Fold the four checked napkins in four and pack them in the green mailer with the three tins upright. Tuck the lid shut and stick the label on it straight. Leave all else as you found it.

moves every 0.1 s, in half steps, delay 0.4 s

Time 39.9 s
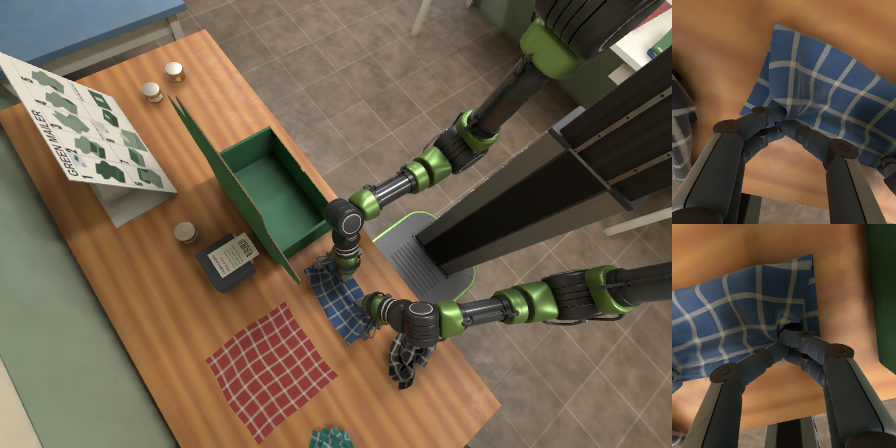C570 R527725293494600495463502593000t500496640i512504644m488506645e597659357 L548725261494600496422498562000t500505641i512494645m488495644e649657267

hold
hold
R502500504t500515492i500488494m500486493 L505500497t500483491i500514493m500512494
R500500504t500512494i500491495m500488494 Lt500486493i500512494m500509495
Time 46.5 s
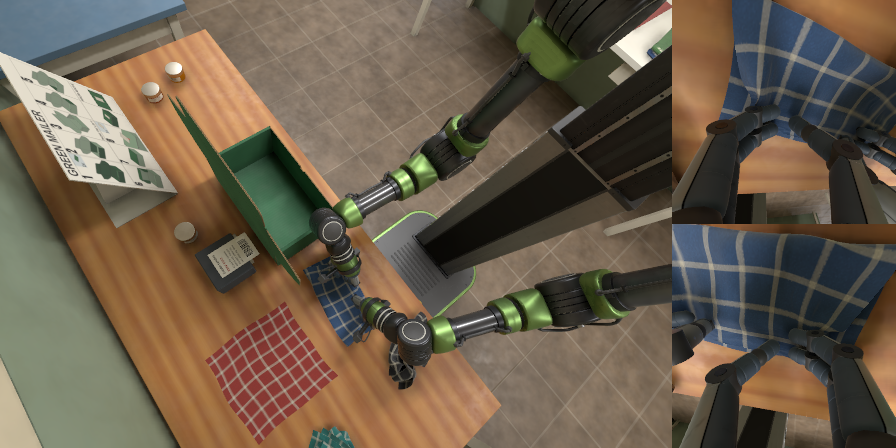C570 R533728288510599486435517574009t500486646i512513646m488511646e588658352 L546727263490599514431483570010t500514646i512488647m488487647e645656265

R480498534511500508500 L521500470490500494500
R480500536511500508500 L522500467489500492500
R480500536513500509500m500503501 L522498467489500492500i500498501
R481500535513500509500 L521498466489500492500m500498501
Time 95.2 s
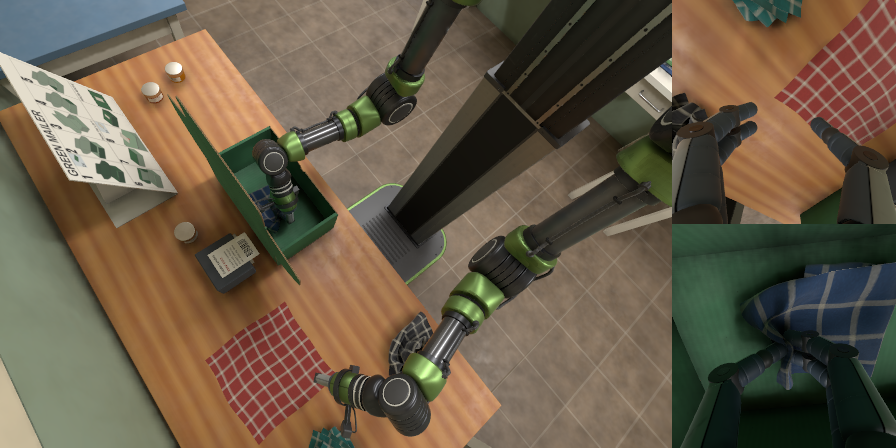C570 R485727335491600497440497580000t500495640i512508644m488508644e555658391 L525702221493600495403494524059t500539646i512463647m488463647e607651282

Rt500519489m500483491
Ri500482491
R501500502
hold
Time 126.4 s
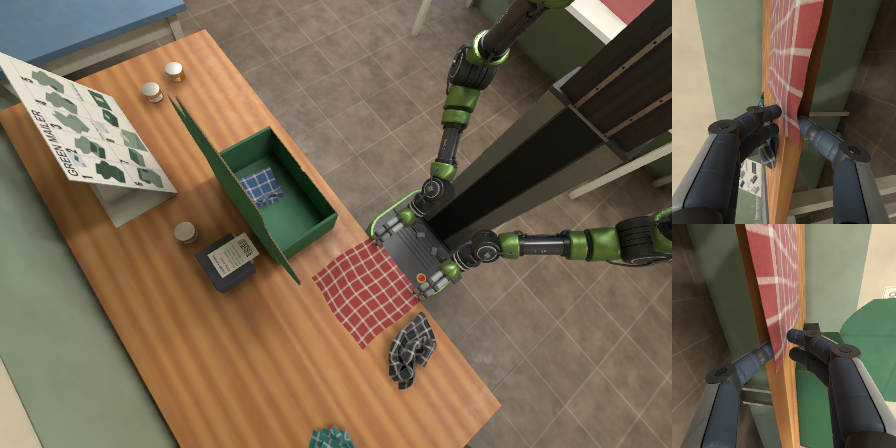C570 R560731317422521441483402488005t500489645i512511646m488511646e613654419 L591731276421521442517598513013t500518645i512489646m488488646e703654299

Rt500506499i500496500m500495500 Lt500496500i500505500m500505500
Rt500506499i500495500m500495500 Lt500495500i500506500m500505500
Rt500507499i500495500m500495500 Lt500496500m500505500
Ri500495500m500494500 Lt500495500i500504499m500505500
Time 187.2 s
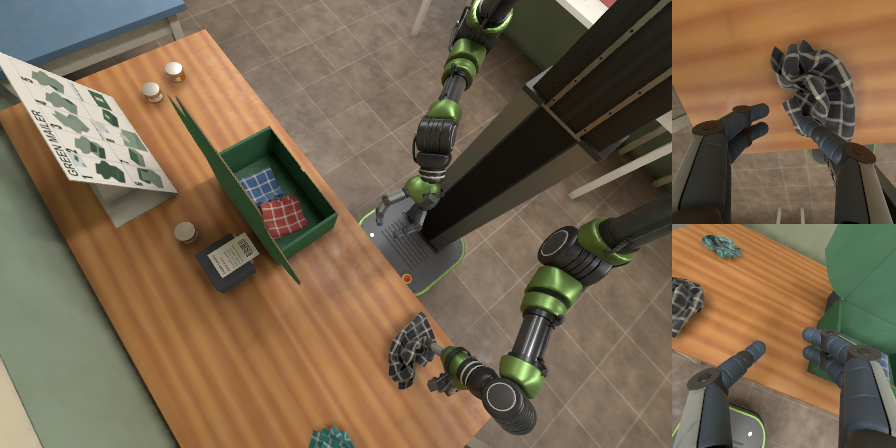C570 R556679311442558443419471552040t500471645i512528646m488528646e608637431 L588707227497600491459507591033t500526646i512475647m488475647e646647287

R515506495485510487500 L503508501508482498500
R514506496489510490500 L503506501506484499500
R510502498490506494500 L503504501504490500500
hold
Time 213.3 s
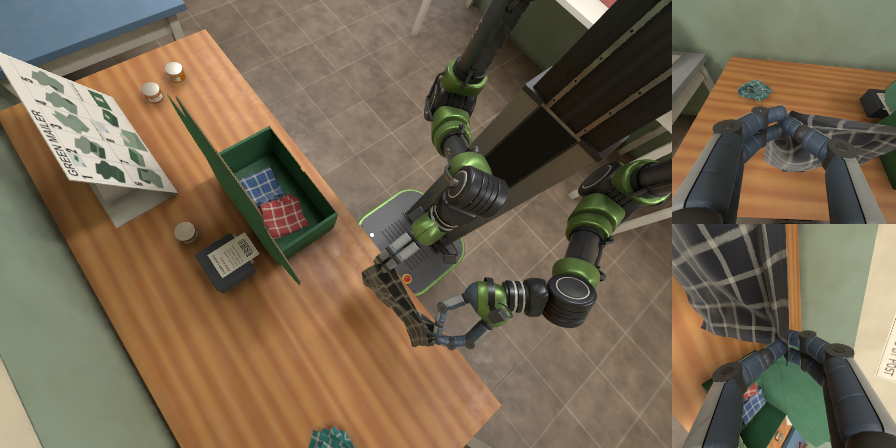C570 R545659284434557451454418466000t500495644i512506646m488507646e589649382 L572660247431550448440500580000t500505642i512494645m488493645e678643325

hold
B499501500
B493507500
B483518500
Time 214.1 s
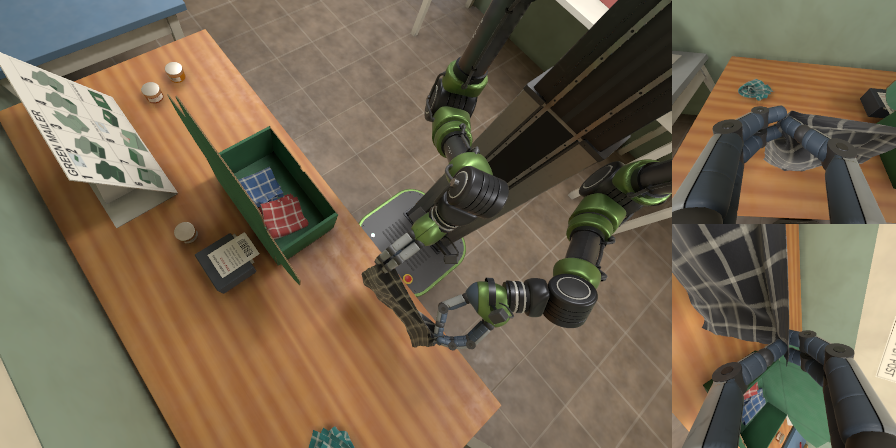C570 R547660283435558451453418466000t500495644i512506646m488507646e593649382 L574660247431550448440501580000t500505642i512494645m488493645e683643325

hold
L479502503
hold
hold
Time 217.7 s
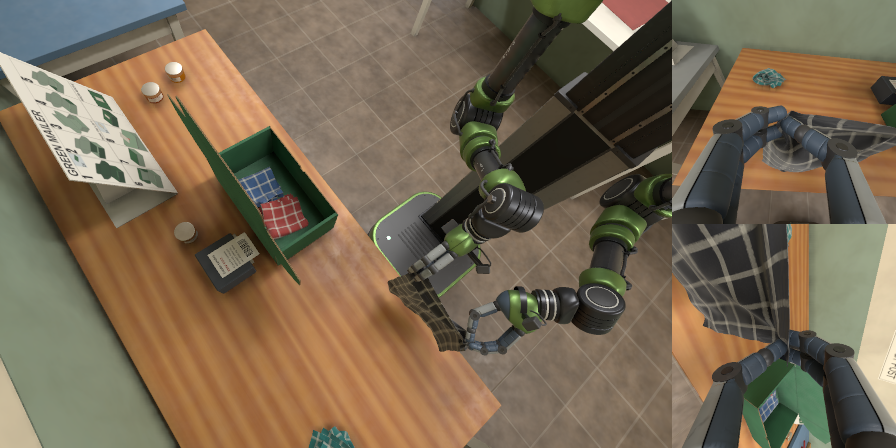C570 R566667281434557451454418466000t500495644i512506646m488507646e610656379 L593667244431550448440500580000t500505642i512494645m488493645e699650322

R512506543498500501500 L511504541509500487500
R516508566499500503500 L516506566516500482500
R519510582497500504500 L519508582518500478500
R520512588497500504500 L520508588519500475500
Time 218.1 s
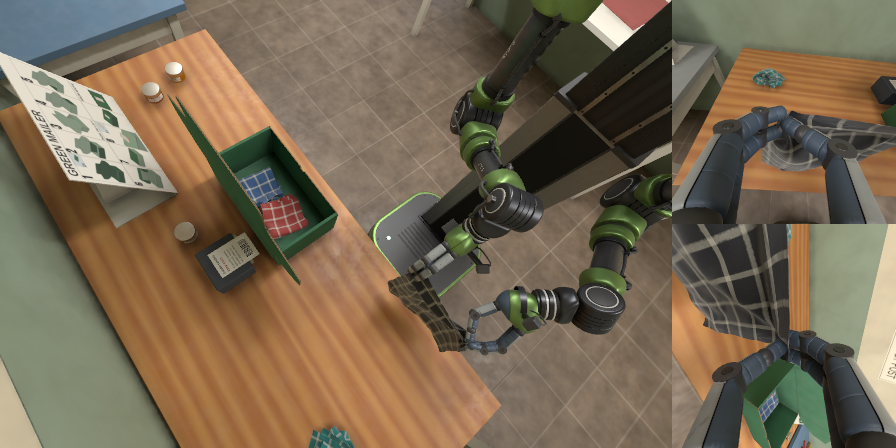C570 R566667281434557451454418466000t500495644i512506646m488507646e610656380 L593667245431551449440500580000t500505642i512494645m488493645e700650322

R521514587497500504500 L519512586520500473500
R522518574495500504500 L519514573520500473500
R520522557 L518522556519500475500
R518536538500500500500 L515536537517500479500
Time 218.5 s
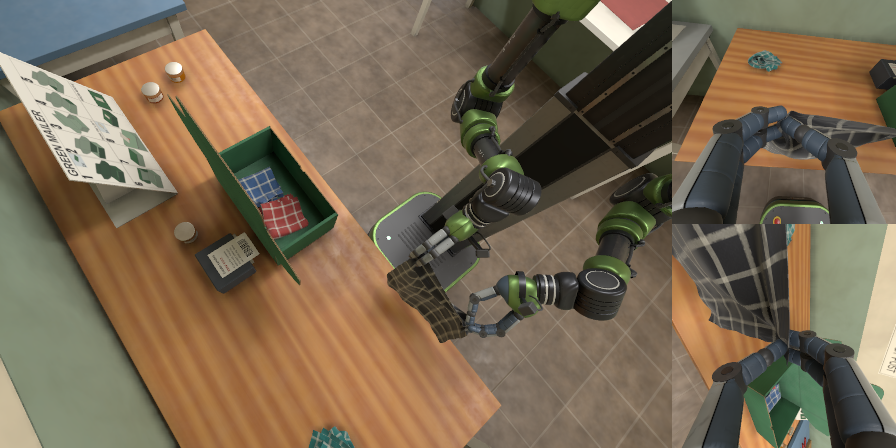C570 R569669293433556451455417467000t500495644i512506646m488507646e612656393 L595669257438563454440500580000t500505642i512494645m488493645e707648322

R516552524505500496500 L513552523515500480500
R513578514507500492500 L513576514514500482500
R511598510510500489500 L511596510512500483500
R511612508511500486500 L510612506511500486500
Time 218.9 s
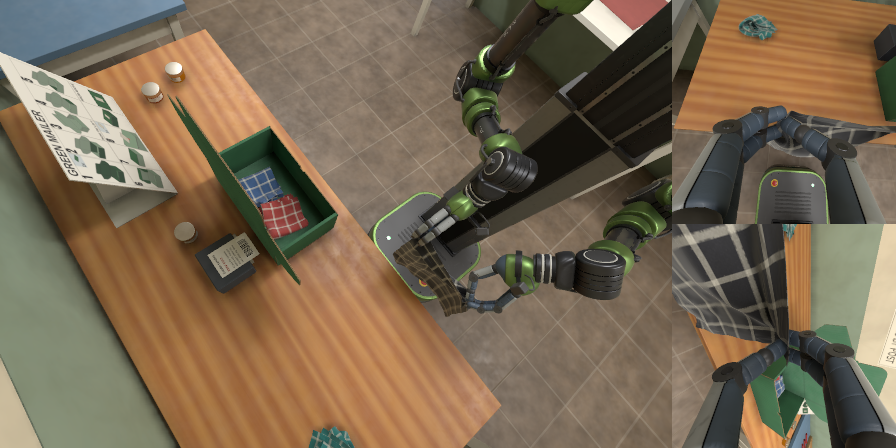C570 R572673304432554450457416468000t500495644i512506646m488507646e614654407 L599673267448576461440500580000t500505642i512494645m488493645e711648318

R510616506512500483500 L509616505509500487500
R507606506512500483500 L506608504509500487500
R502592504511500481500 L504592503509500487500
R494570496513500481500 L494572496511500486500
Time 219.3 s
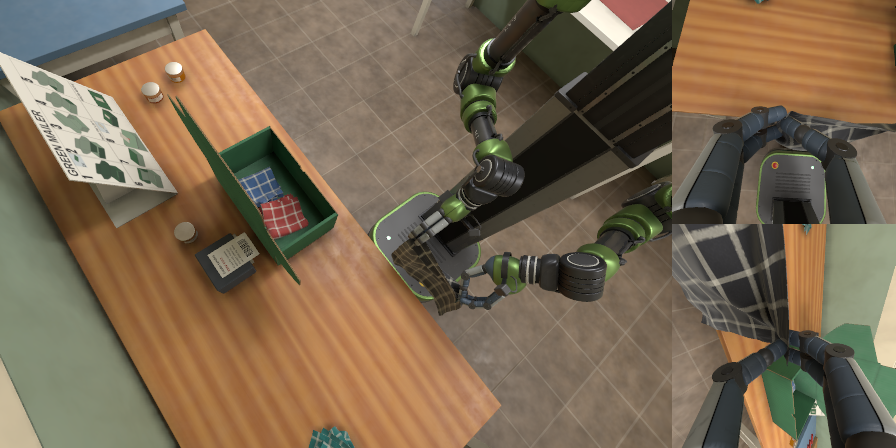C570 R574687306435560453452420464000t500495644i512506646m488507646e615653410 L601687269456583467440500580000t500505642i512494645m488493645e710648317

R483554488513500481500 L483554488511500486500
R468540475515500480500i500494498 L468540475509500487500i500508496
R452534465517500479500 L454534464509500487500
R439528456517500479500 L441528455510500489500
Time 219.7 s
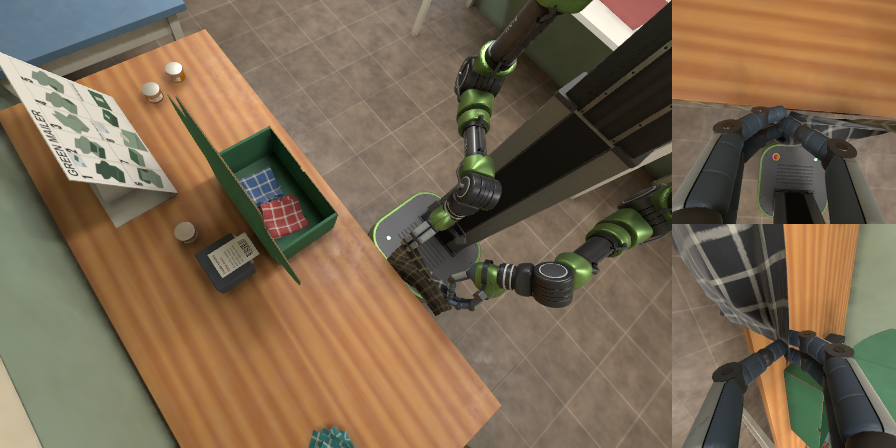C570 R575704306442569457444428459000t500495644i512506646m488507646e616654407 L601704270462588472440500580000t500505642i512494645m488493645e707650315

R432524450517500479500 L434526449510500489500
R431522448515500480500 L432522450508500489500
R435520451514500482500t500505498 L435520451508500489500
R438518454511500486500 L439518456508500489500
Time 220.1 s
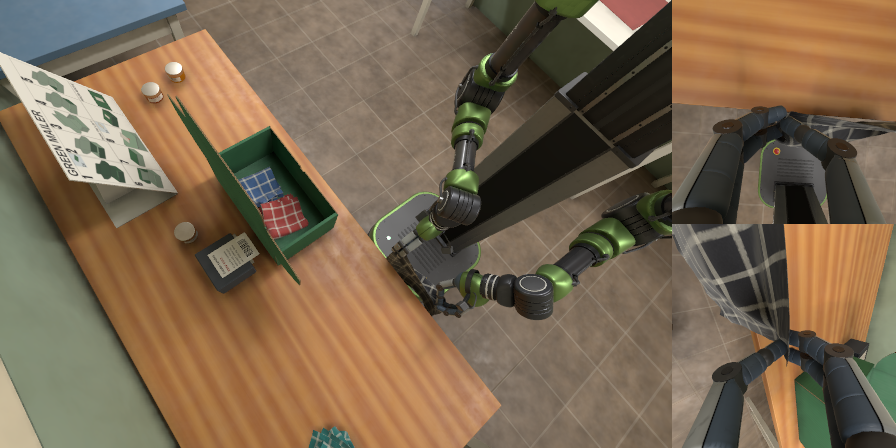C570 R568711301451579464436439453000t500495644i512506646m488507646e614656394 L595711265469592477440500580000t500505642i512494645m488493645e695654309

R440514458509500487500 L442518457508500489500
R442514457509500487500m500496498 L443518459508500489500
R440514458509500487500 L442518457507500488500
R439514456508500489500 L439516456507500488500
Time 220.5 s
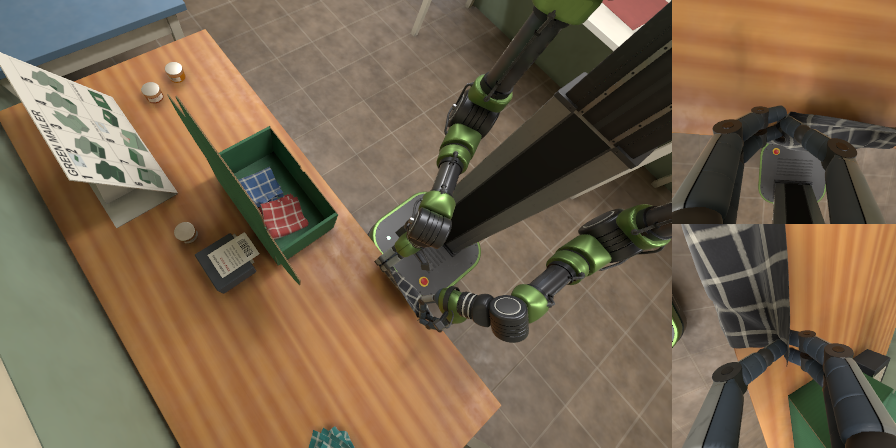C570 R557715293460586470430450449000t500495644i512506646m488507646e607656377 L584715257475595482440500580000t500505642i512494645m488493645e680656300

R439514456508500489500 L439516456508500489500
R439512456506500490500 L439514456506500490500
R441510455506500490500 L442514457506500490500
R443510459506500490500 L445512459506500490500
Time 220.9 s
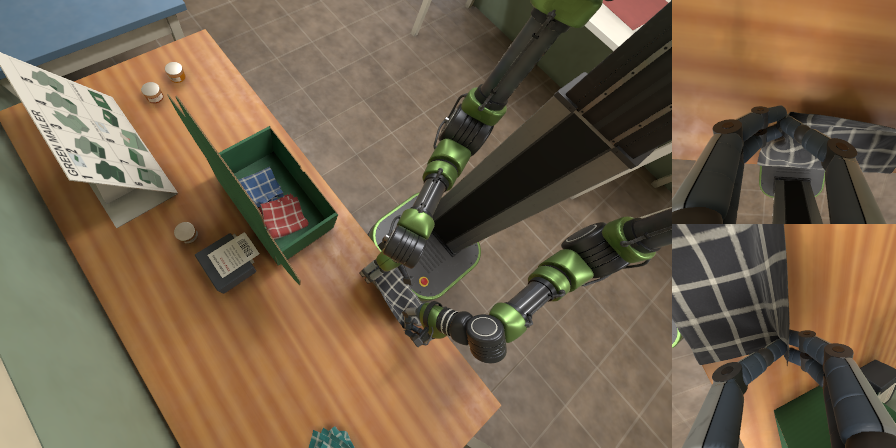C570 R547718285466591475427458446000t500495644i512506646m488507646e598653364 L574718249482597486440500580000t500505642i512494645m488493645e666655291

R446510461507500492500 L449510462507500492500
R452508465506500493500 L453508467506500493500
R457506470504500494500 L459508469506500493500
R464504475504500494500 L466508474504500494500
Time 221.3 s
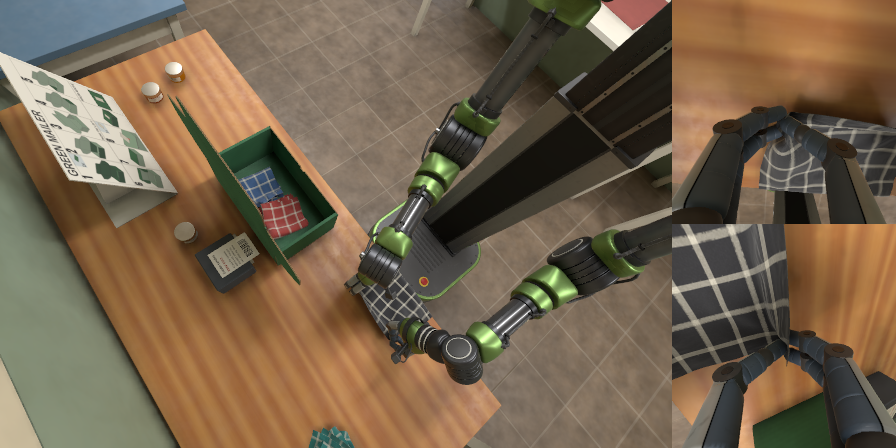C570 R537720278472594479425465444000t500495644i512506646m488507646e587646351 L564721242488599491440500580000t500505642i512494645m488493645e652651281

R473502480 L473506480
R484500490 L483502488501500497500
R494498496
hold
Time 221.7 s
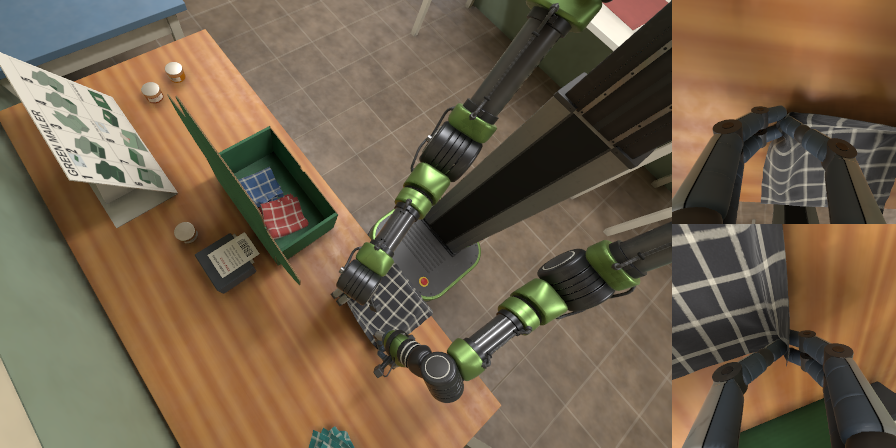C570 R529722272476595482423469443000t500495644i512506646m488507646e578637340 L556723236492600494440500580000t500505642i512494645m488493645e641645273

hold
hold
hold
hold
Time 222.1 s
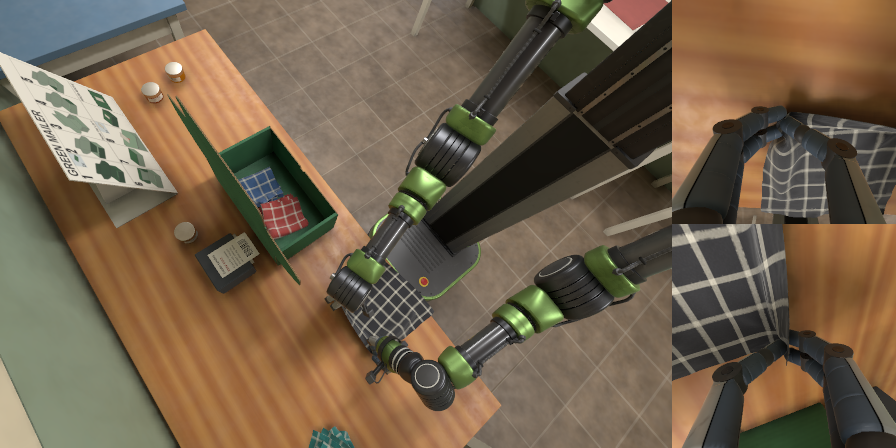C570 R527722270477596482423471443000t500495644i512506646m488507646e575633336 L554723235493600495440500580000t500505642i512494645m488493645e637643271

hold
R502502504 L501502502501500497500
R502506504 L501508502502500495500
R502510504 L500514500502500490500
R504510503 L498516501503500488500
R504510505 L498514501503500488500
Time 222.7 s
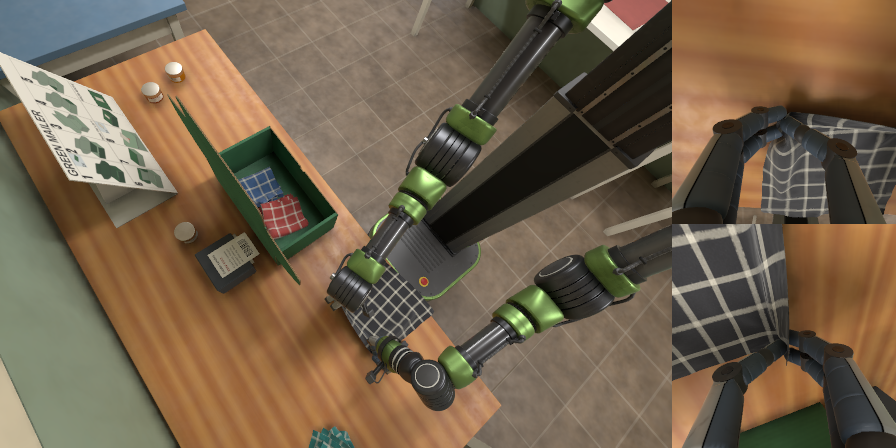C570 R527722270476596482423471443000t500495644i512506646m488507646e575633336 L554723235493600495440500580000t500505642i512494645m488493645e637643270

R504508503 L501512502502500490500
R504504503 Lt500495498i500505498m500506498
L503502501t500504501i500498500m500499500
L503500501t500509503i500493501m500494501
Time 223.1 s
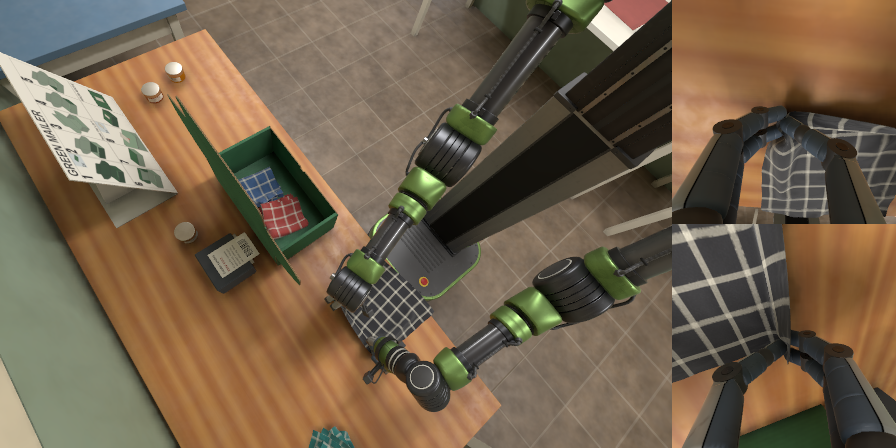C570 R527724271476596482423471443000t500495644i512506646m488507646e574632335 L554726235499600496440502580000t500505642i512494645m488493645e632639268

R502498504 L504500500t500511503i500492501m500492501
L504500500t500511503i500491502m500491502
L505500497t500506501i500494501
L505500497t500505500i500494500m500495500
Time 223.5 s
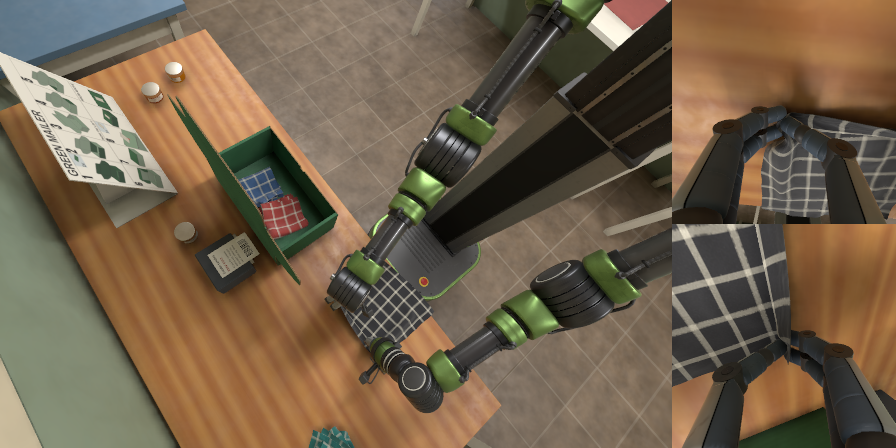C570 R527725271476596482423471443000t500495644i512506646m488507646e574632335 L554727234502600497441504580000t500506643i512493645m488493645e630638267

L505498497i500496500
L507498497t500506500i500495500m500495500
L507498497t500506500i500496500
L508498494t500506500i500494500m500494500
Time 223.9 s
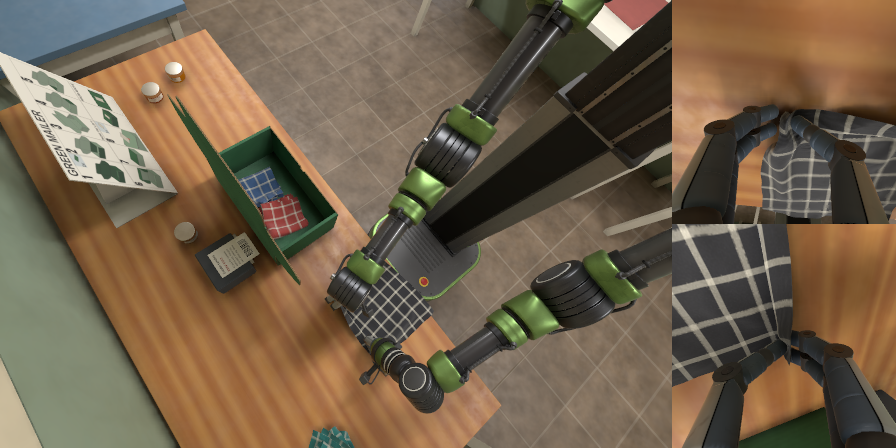C570 R527725271476596482423471443000t500495644i512506646m488507646e574632335 L554728234502600497441504580016t500517646i512484647m488484647e630638266

L508498494t500504500i500496500
L509498491t500504500i500497500
L512500488t500503500i500498500m500498500
L516500482
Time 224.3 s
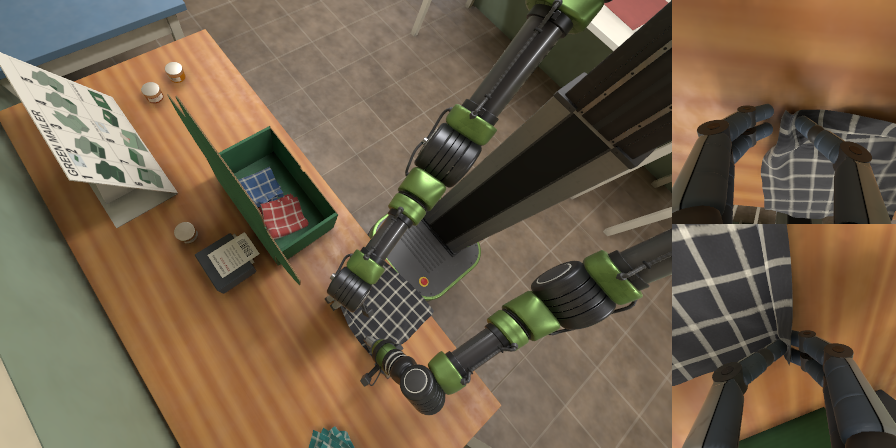C570 R527725271476596482423471443000t500495644i512506646m488507646e574632335 L555728233502600497441504580027t500523645i512479647m488479647e631638266

L519500475t500502500m500498500
L523500469i500499500m500499500
L527500463i500499500m500499500
L529500459t500498500i500499500m500499500
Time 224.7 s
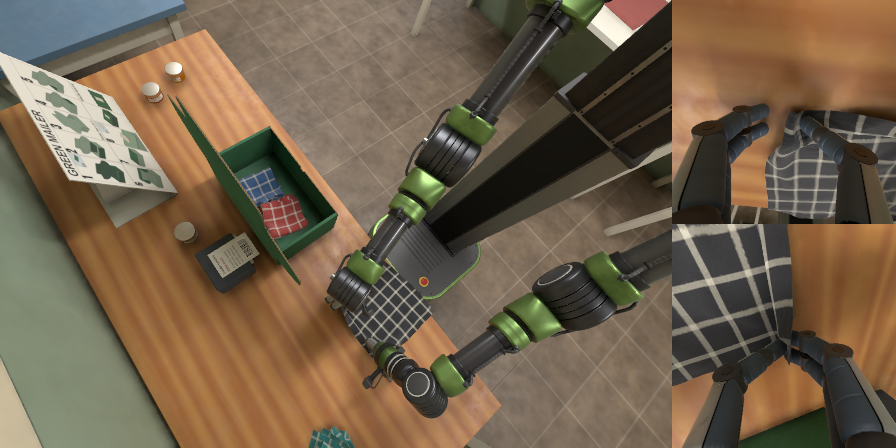C570 R527725271476596482423471443000t500495644i512506646m488507646e574632335 L556728231502600497441504580035t500528645i512475647m488476646e631638265

L530500457t500497500i500501500m500501500
L530500455t500489498i500505499m500504499
L530502457t500493498i500503499m500503499
L527502463t500489498i500506499m500505499
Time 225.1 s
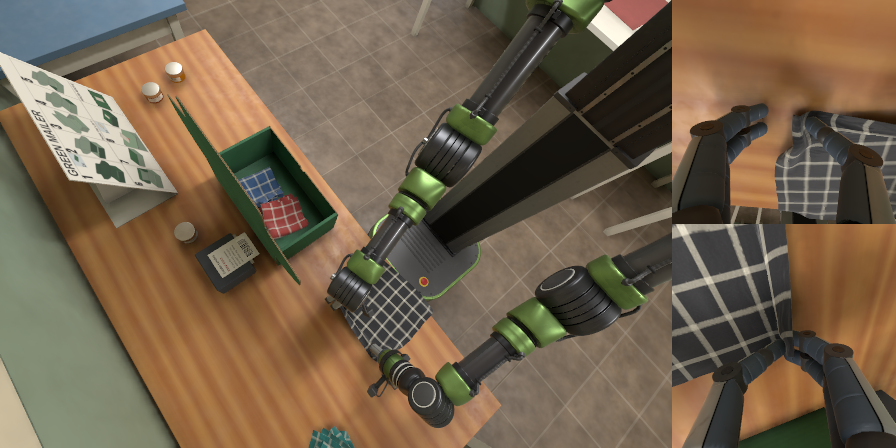C570 R527725271477596482423471443000t500495644i512506646m488507646e574632335 L560728226502600497441503580044t500536646i512474647m488474646e632637262

L521500470499500498500t500498500i500502500m500501500
L518500476t500491499i500504500m500504500
L516498482t500494499i500501500m500501500
L513490490496498502500t500486498i500505499m500505499
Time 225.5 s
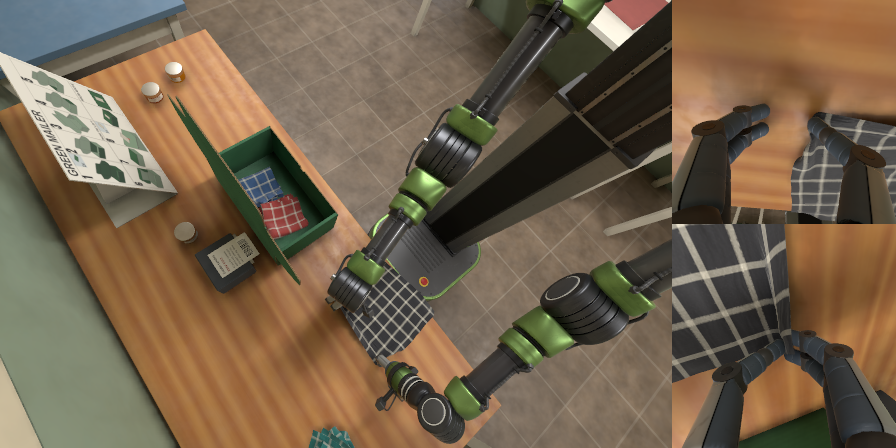C570 R527725271477596482423471443000t500494644i512506646m488507645e574632335 L564728219501600498441503580041t500535645i512477646m488477646e633635258

L512474497495498503500t500478496i500508497m500508497
L512452507494500507500t500481496i500509497m500509497
L514432516494500512500t500500502i500489502m500490502
L518420520493500514500t500506503
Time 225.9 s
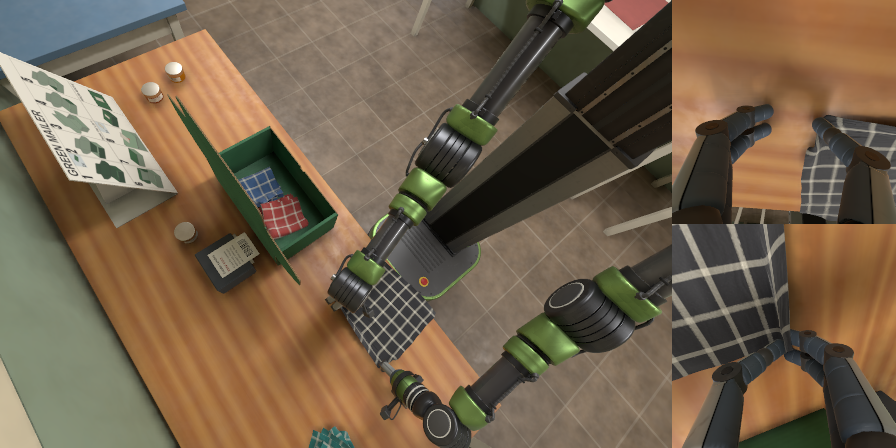C570 R528725270477596482423471443000t500494644i512507647m488507645e574632335 L566728216502600498441502581045t500542646i512481646m488480646e634635257

L519416522493500514500m500487503
L516424519495500513500
L512438516496500511500
L507460510t500501500
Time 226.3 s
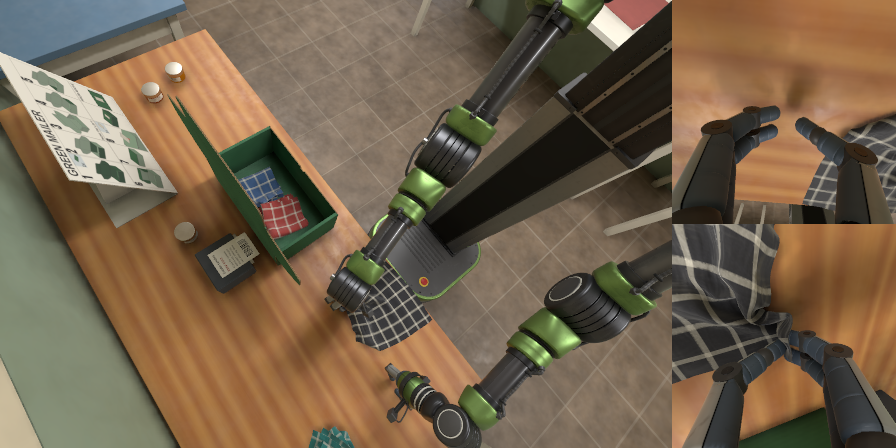C570 R527725271476596482423471443000t500495644i512506646m488506645e574632335 L568720216497600495440502580025t500524644i512482645m488482645e642643264

hold
L502492504
hold
hold
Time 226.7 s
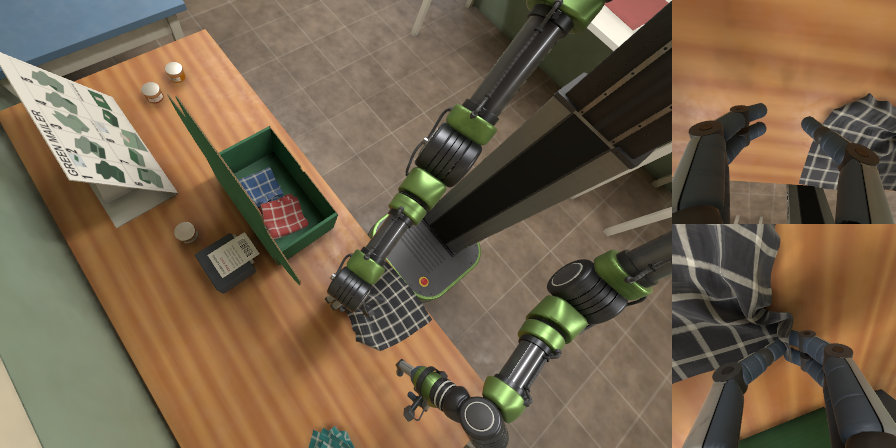C570 R527725271476596482423471443000t500495644i512506646m488506645e574632335 L570708219490599492440500580038t500528646i512473647m488473647e649648270

R501498502 L502500508497508499500
R499498503t500502499i500497499m500499500 L504502514496516500500
R496498502t500497501i500502500m500503501 L507504519493522499500
R496498502t500493501i500506500m500505501 L508504521491526500500
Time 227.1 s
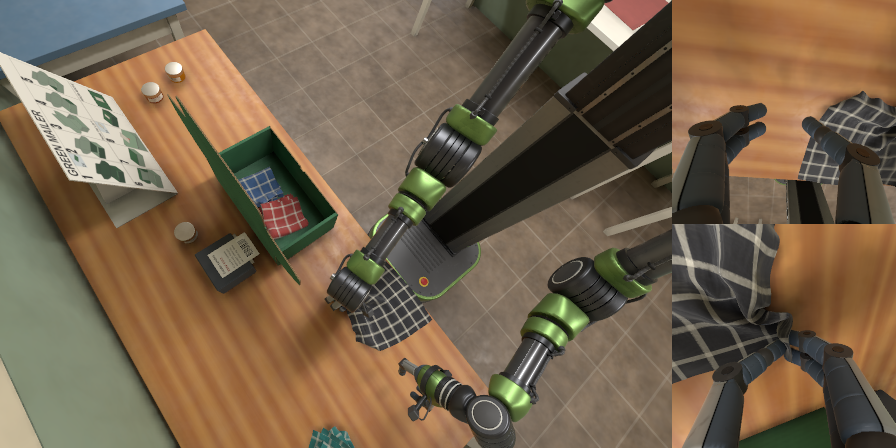C570 R527725271476596482423471443000t500495644i512506646m488506645e574632335 L571707219489599492440500580039t500529646i512473647m488473647e649648270

R496500502t500490501i500509500m500508501 L508504523490530498500
R496500502t500494501i500506500m500504500 L509504524488532499500t500499500
R496500502t500494500i500506500m500506500 L508506527488534499500
R496498502t500495500i500505500m500505500 L509506529488538499500
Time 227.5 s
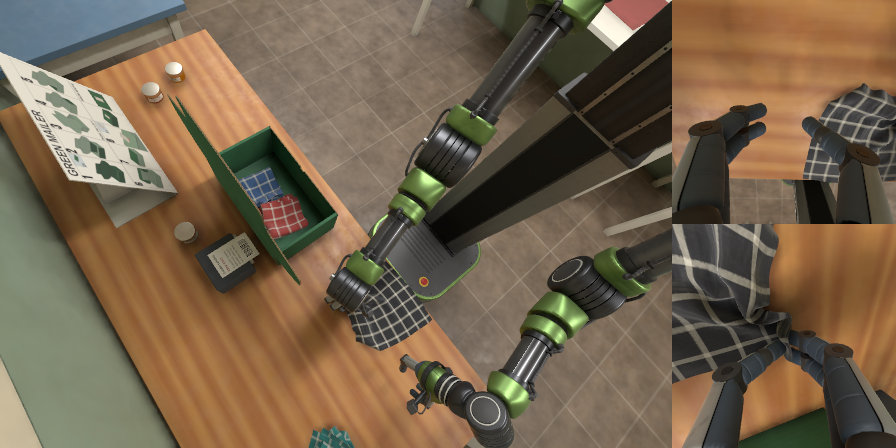C570 R527725271476596482423471443000t500492644i512507646m488508646e573631334 L571708221489599490449503586039t500529646i512473647m488473647e650648272

R496498502t500495500m500505500 L510506531488540497500
Rt500496500i500504500m500504500 L511506532488542497500i500501500m500501500
R498494501t500497500i500503500m500503500 L512506534488544497500
R499488503t500496500i500504500m500504500 L511506532486544498500
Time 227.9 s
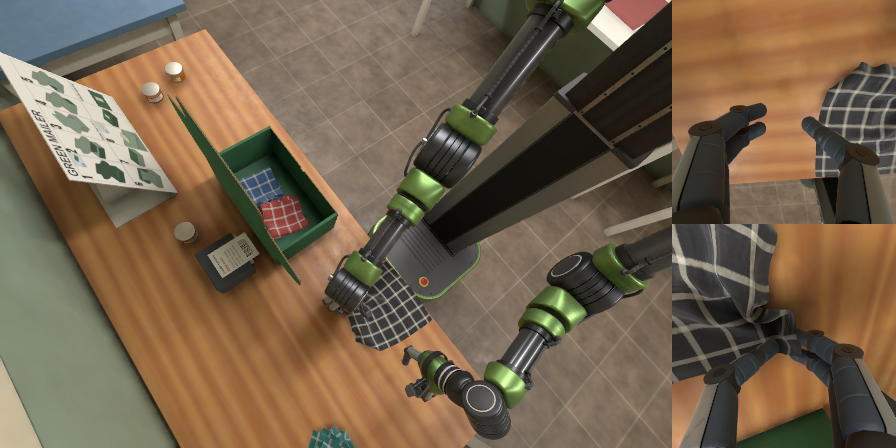C570 R526726270476596482423471443014t500484645i512515646m488515646e572630333 L573709225487598486466509594038t500528646i512473647m488473647e651649274

R501480502 L512508534486544498500
R502476504t500497500i500504500m500504500 L513508536485546496500t500499500i500501500m500501500
R501472502m500502500 L512508534485546496500
R501472502t500497500i500503500m500503500 L513508536485546496500
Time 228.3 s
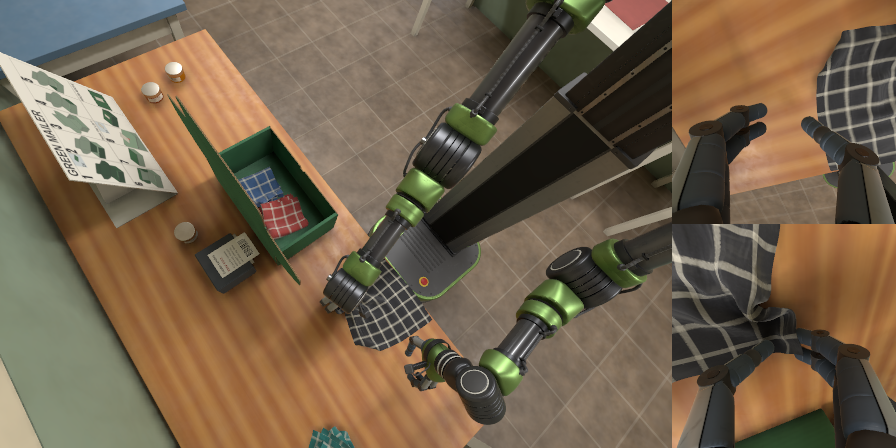C570 R525725270476596482423471443023t500479645i512519646m488519646e571629333 L574710230484597482491517598038t500528646i512474647m488473647e652651278

R501474502 L512510534486546498500
R504476503 L512508534486546498500
R511484508 L514510533486544498500
R518492516499500503500 L514508533486542498500
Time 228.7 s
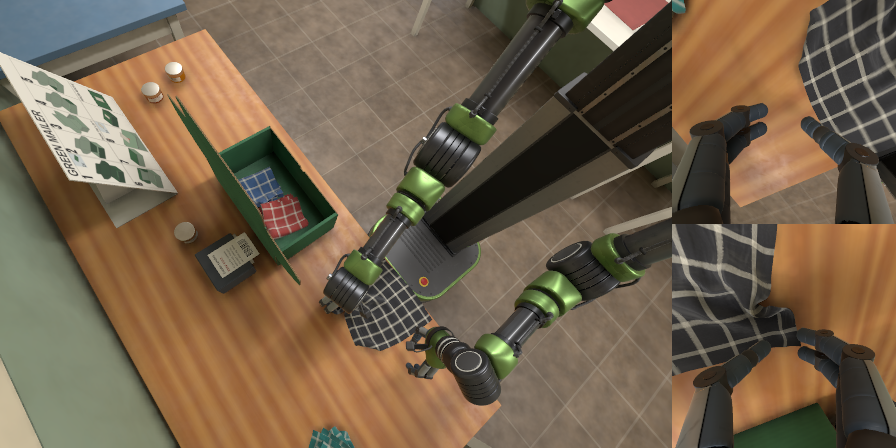C570 R525721270476596482423471443030t500476645i512523646m488523646e573631335 L576712236481596478517525595036t500527645i512474647m488474647e654652282

R532498525 L514510533488540497500
R542500533497500504500 L513510532488540497500t500499500i500501500m500501500
R555500542495500504500 L515512531488538497500
R563500550494500507500 L516512528488534497500
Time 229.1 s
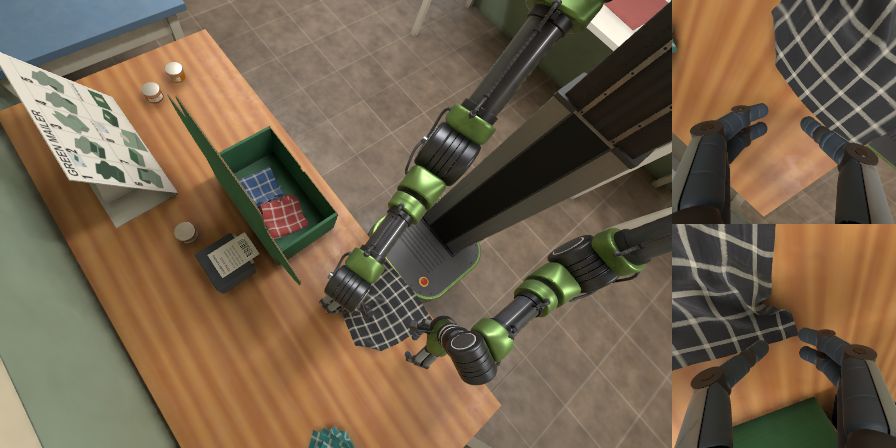C570 R526718271476596482423470443033t500474645i512524646m488524646e575634338 L578713241476594476541532585036t500527645i512474647m488474647e658653286

R572500554494500507500 L513510527490532498500
R575502555494500507500 L514512524490528498500
R573504556494500507500 L513512523493526499500
R570504553494500507500 L512512521493522499500
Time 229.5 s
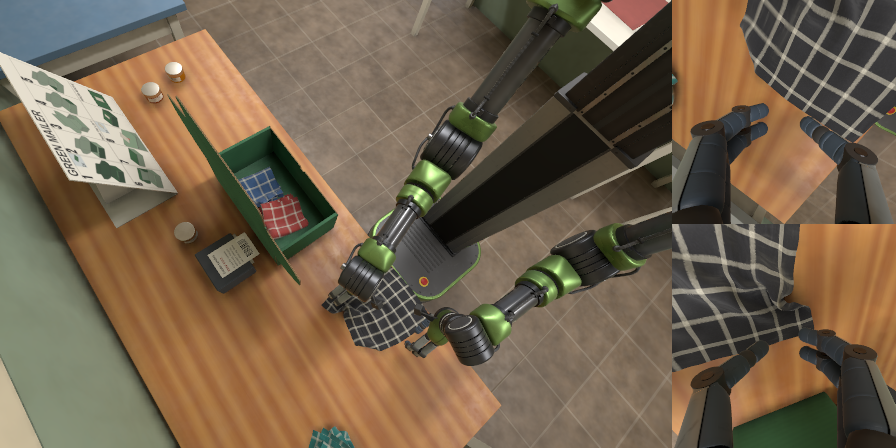C570 R534719277474594480424467444033t500474645i512524646m488524646e584644348 L580715246472593475559537572034t500526645i512475647m488475647e661655289

R562504548496500506500 L511512519496516500500
R552504540496500506500 L510512515496512500500t500499500i500501500
R541506529 L510514513497508499500i500501500
R531508523 L512516512i500500499
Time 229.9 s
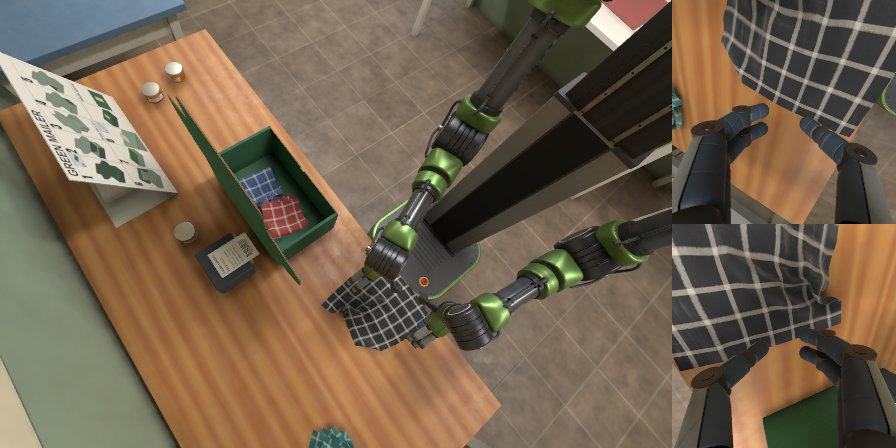C570 R546719286470593477426462445033t500474645i512524646m488524646e596652361 L582718249469592476569540560034t500526645i512475647m488475647e664655291

R522514518 L511520510i500499500
R517518512 L511522510500502500500
R513522509 L511522508
R511524508 L511524508
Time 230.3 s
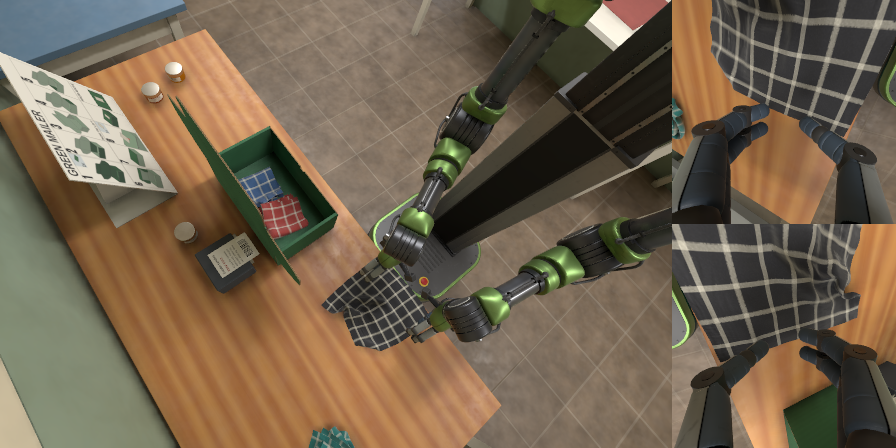C570 R553720291467591476427459446033t500474645i512524646m488524646e602654370 L583720252467591476573541555033t500526645i512476647m488475647e666656293

R508522507 L510520506
R505518506 L507518506
R504512503 L506512504
R504508503 L504508503
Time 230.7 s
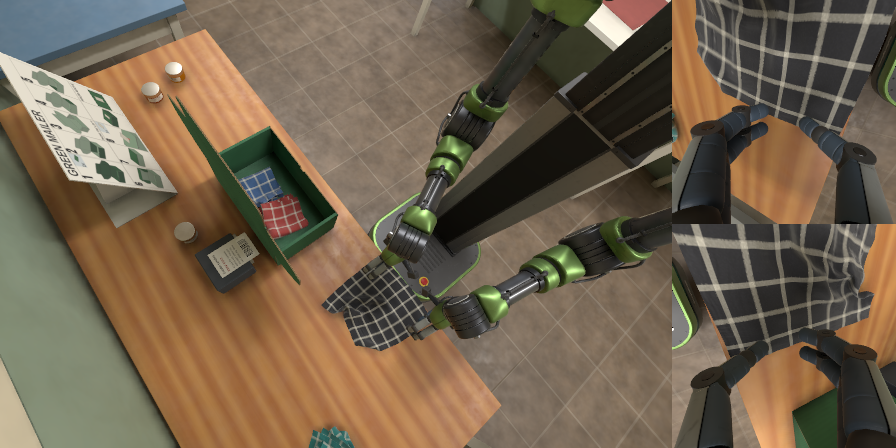C570 R556724293467591476427459446033t500474645i512524646m488524646e603655372 L585724253467591476573541554033t500525645i512475647m488475647e668656293

R504506503
Rt500499501 L504504503t500503501
R504504505t500498501 L504504505t500504501
R507504506 L507504506t500505501
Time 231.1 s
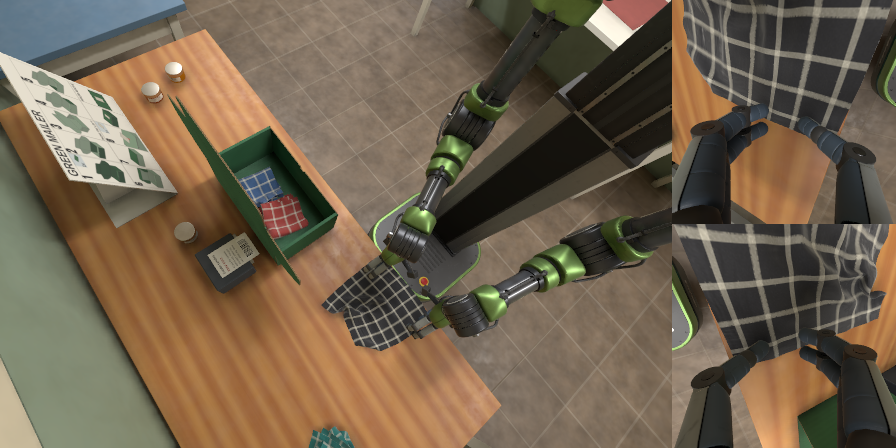C570 R556726293467591476427459446032t500475645i512524646m488524646e603655372 L586726254467591476573541554031t500523645i512475647m488475647e669656294

R511502510t500496501 L513502509t500506502
R517502512t500495502 L517502512
R520502515t500494502 L520502515t500508502
R521502517t500493502 L521502517t500508502
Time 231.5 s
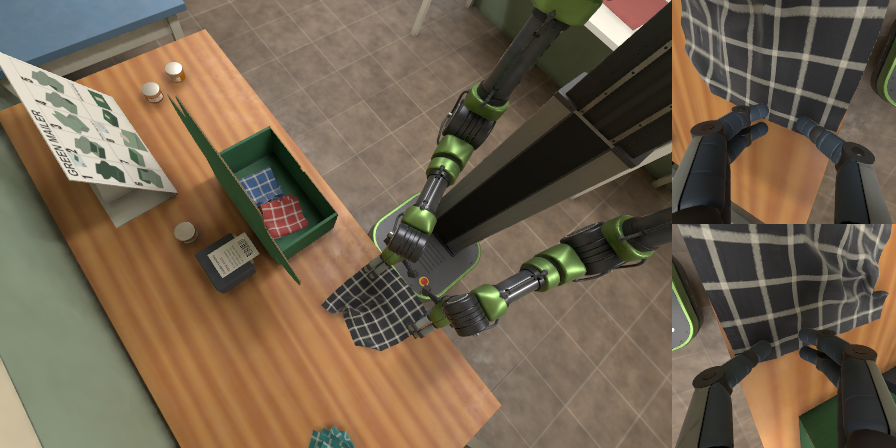C570 R557726294467591476427459446030t500478644i512524646m488524646e603655372 L586726254467591476573541554030t500522644i512475647m488475647e669656294

R518502516 L520504515t500508502
R518504514t500492502 L518504514t500509502
R514504511t500492502 L514504511
R511504510t500491502 L511504510t500509502
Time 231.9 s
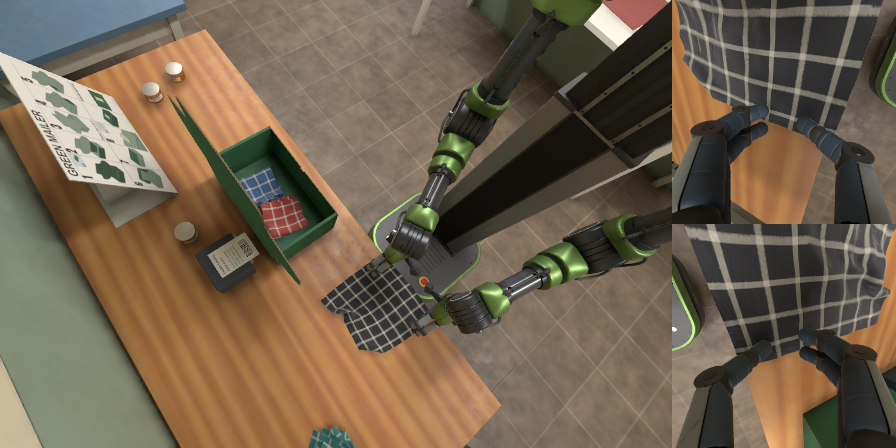C570 R559726296467591476427459446030t500477645i512524646m488524646e605655375 L589726256467591476573541554031t500523645i512475647m488475647e672656295

R508504507 Lt500510502
Rt500491502 L506504504
R507500506497500504500t500490502 L507500506497500504500t500510502
R511494508494500507500 L510494506494500507500t500510502
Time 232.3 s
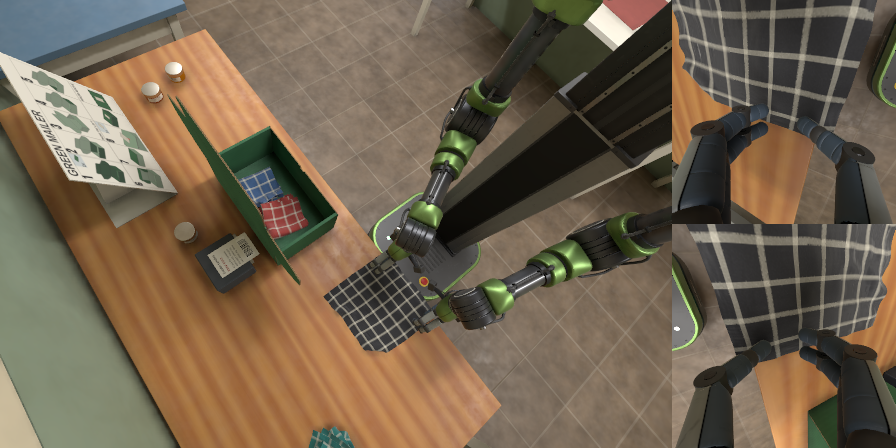C570 R561726297467591476427459446030t500477645i512524646m488524646e606656377 L591726258467591476573541554031t500523645i512475647m488475647e674656296

R514488511491500513500t500490502 L516488510491500513500t500510502
R518482514488500517500 L519482511488500517500
R518476516485500520500 L520476515485500520500
R518472516483500521500t500498500 L520472515483500521500t500501500
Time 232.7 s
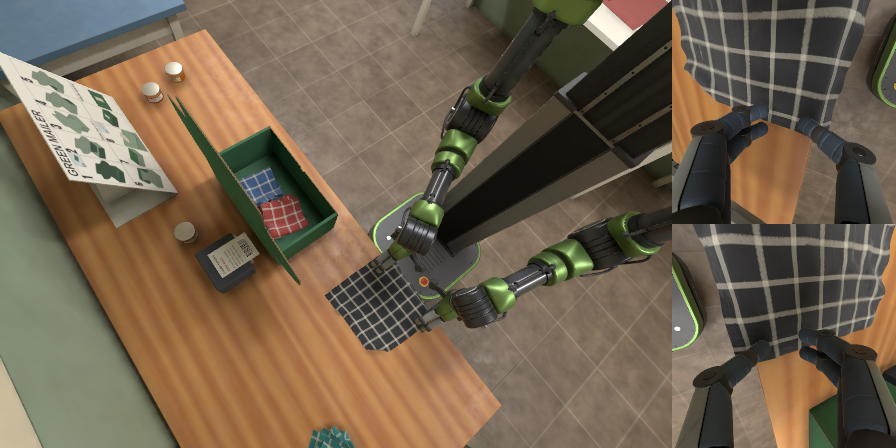C570 R562725298466591475427458446033t500474646i512524646m488524646e607656379 L591725258466591475573542554034t500526646i512475647m488475647e676656297

R518472514485500520500t500505499 L518472516485500520500t500494499
R517476512486500518500t500507498 L515476513486500518500t500492499
R511484508 L511484508
Rt500504499
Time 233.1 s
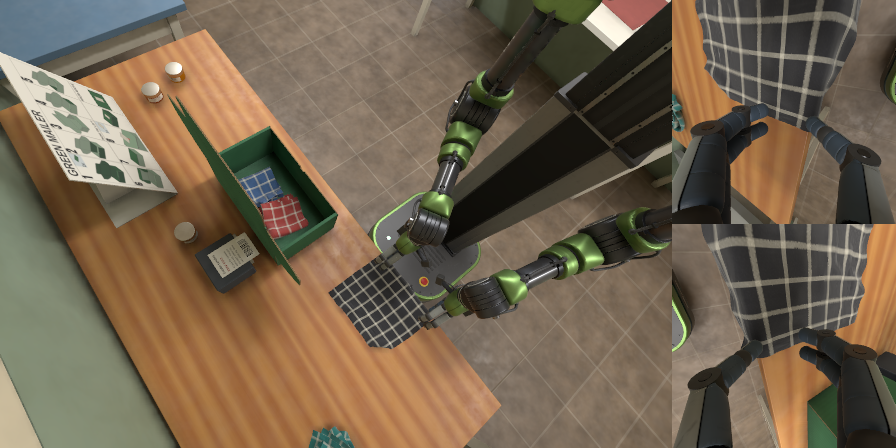C570 R565722300457585468432447450041t500467647i512524646m488524646e611656387 L594722260457585468568553550042t500534647i512475647m488475647e686656301

hold
Lt500499499
hold
R503498501
